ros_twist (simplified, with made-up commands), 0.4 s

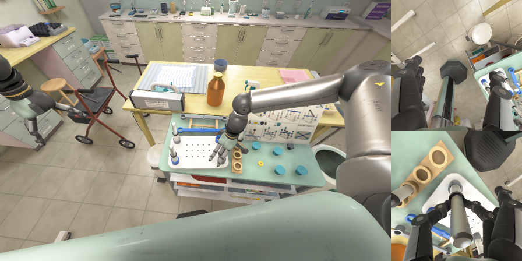R 430 -211 131, -3 5 -100, -60 80 6, 17, tips 0 -17 143, 23 79 145, 0 17 146, -23 84 143. L 517 429 364, -1 0 -100, 65 -76 -1, 126, tips 0 76 145, 23 -74 147, 0 -74 147, -23 -74 147. Base. Camera 128 -11 762, 59 -10 -80, -16 -99 0

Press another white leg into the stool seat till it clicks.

right_twist: {linear: {x: -0.001, y: -0.001, z: 0.010}, angular: {x: 0.00, y: 0.00, z: 0.00}}
right_gripper: {position: 0.002}
right_thumb: {thumb_x: 0.000, thumb_y: 0.000, thumb_z: 0.000}
right_index: {index_x: 0.000, index_y: 0.000, index_z: 0.000}
right_middle: {middle_x: 0.000, middle_y: 0.000, middle_z: 0.000}
right_ring: {ring_x: 0.000, ring_y: 0.000, ring_z: 0.000}
left_twist: {linear: {x: -0.001, y: -0.001, z: 0.001}, angular: {x: 0.00, y: 0.00, z: 0.00}}
left_gripper: {position: 0.126}
left_thumb: {thumb_x: 0.000, thumb_y: 0.000, thumb_z: 0.000}
left_index: {index_x: 0.000, index_y: 0.000, index_z: 0.000}
left_middle: {middle_x: 0.000, middle_y: 0.000, middle_z: 0.000}
left_ring: {ring_x: 0.000, ring_y: 0.000, ring_z: 0.000}
cmd_vel: {linear: {x: 0.000, y: 0.000}, angular: {z: 0.000}}
